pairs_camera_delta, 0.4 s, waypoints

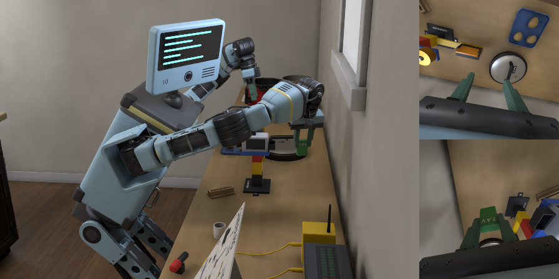R 322 12 1639, 0 83 56, -99 7 -11, 35. L 187 -184 1988, 24 93 28, 16 -32 93, 58. Base. Camera 792, -3 -94 -33

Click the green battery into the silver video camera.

R: position x=-46 y=-51 z=-14 rotation rx=-1.3 ry=-34.5 rz=-11.8 grip=-11 | L: position x=+0 y=+0 z=+0 | base forward=+0 left=+0 turn_left=+0.0
